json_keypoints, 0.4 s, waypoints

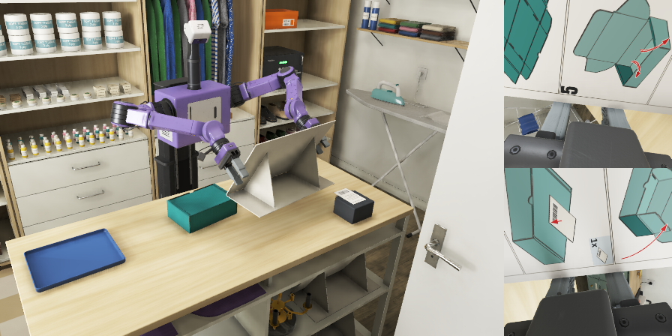R 676 -280 253, 81 -4 -58, 58 -2 82, 40. L 696 169 251, 81 -3 -58, -58 2 -81, 41. Base. Camera 1608 -1186 923, -63 64 -44, 70 71 4
{"right": {"points": [578.0, -276.1, 322.7, 658.4, -279.8, 228.8, 693.2, -281.2, 277.7]}, "left": {"points": [598.9, 172.7, 321.3, 678.8, 169.4, 226.8, 714.0, 168.1, 276.1]}, "base": [0.0, 0.0, 0.000]}

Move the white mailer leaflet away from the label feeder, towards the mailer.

{"right": {"points": [598.6, -361.5, 298.1, 679.8, -362.7, 204.8, 714.1, -362.9, 254.0]}, "left": {"points": [605.5, 81.8, 297.9, 686.0, 80.8, 203.9, 720.8, 80.6, 253.1]}}
